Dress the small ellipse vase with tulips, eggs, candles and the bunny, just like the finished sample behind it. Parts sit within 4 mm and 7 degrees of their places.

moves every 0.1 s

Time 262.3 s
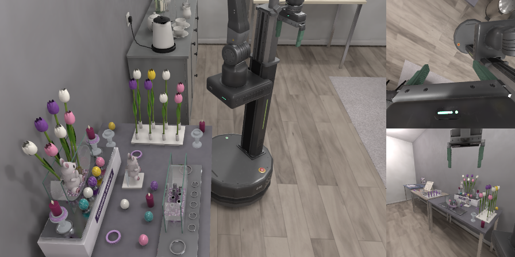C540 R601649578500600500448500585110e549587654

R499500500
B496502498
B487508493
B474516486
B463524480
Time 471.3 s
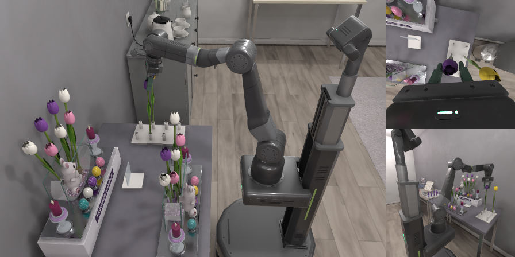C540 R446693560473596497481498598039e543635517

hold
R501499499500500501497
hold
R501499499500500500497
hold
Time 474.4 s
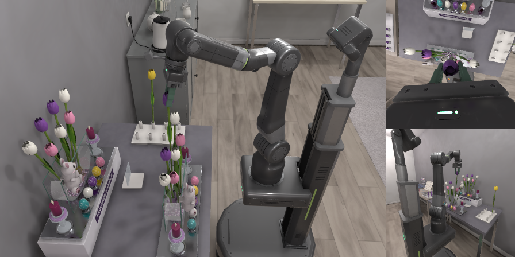C540 R476656472478597487481509598035e574627500

R501539496
R501533497
R500524498
R501514499
R501506500
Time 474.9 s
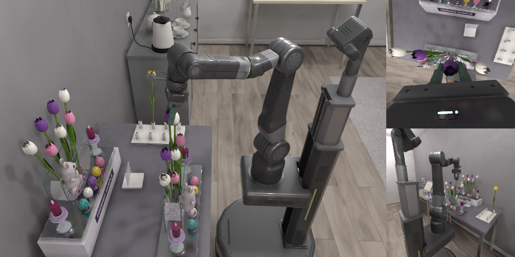C540 R476672470478597487481509598035e577627502

hold
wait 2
R500500500
hold
R500503500499500500500
R500507500
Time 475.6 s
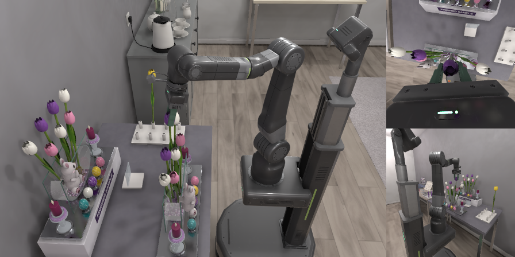C540 R476673469478597486481510598035e577627502

R500509499499500499500
R500510499
R500513499
R501516499
R501519498
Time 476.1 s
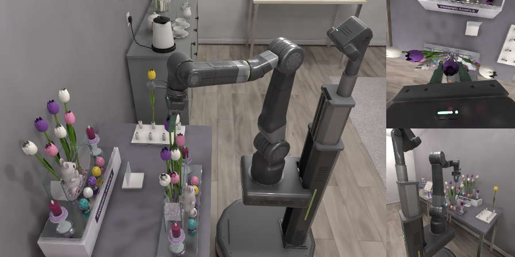C540 R476680469479597485481511598035e577627502

R500520498
R500517499
R500511500500500500516
R501505500
hold
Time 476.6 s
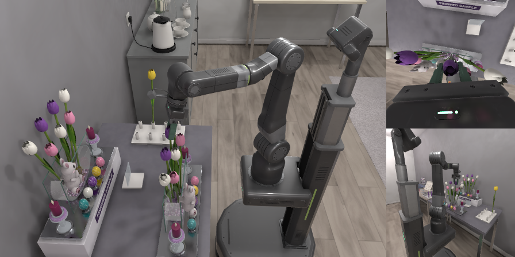C540 R475687468479597486481510598035e577627501

hold
hold
hold
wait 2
R500500502
hold
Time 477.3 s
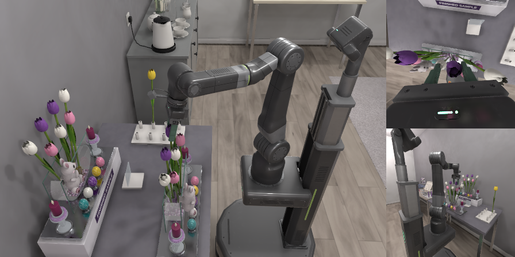C540 R475688468479597486481511598051e577627501

R500499501
hold
hold
R501493501
R502484502
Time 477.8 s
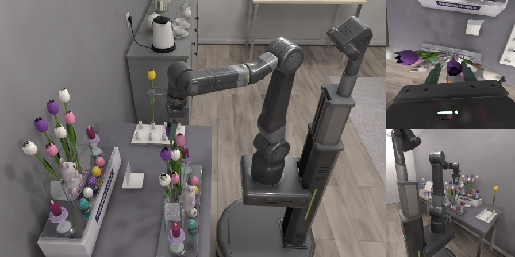C540 R475685468479597485481511598051e577627502

R503477504
R504473506500500500507
R508470512500500498500
R514471518500500497524
R523480520503500497500
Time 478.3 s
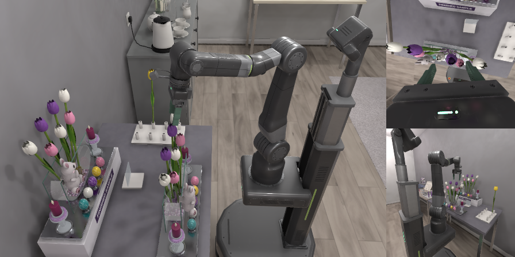C540 R480671475482597486481511598075e580627503

R531490516506500496500
R536496505505500496500
R535498496502500497500
R526496495
R515495498500500499500
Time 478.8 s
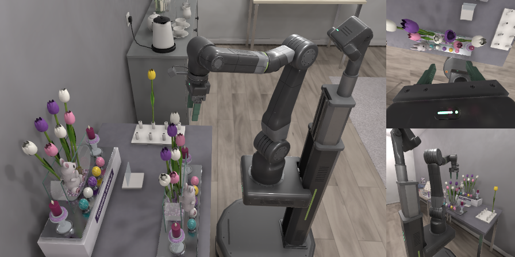C540 R497668476486599491482506598075e591627509

R506497500
hold
hold
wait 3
R499500500
hold
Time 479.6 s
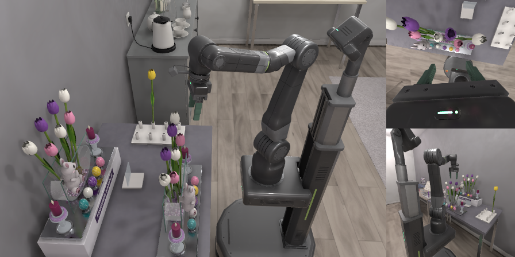C540 R497668476487599491482506598075e591627509

hold
hold
hold
hold
hold
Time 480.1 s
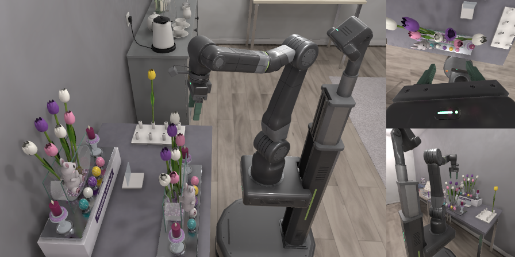C540 R497668476487599491482506598075e591627509

hold
hold
hold
hold
hold
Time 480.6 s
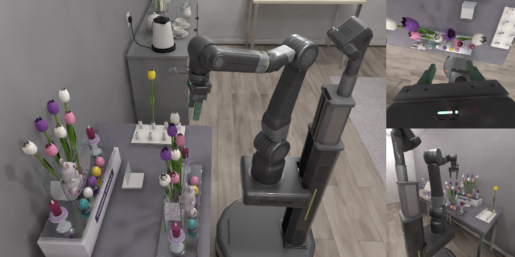C540 R497668476487599491482506598075e591627509

done
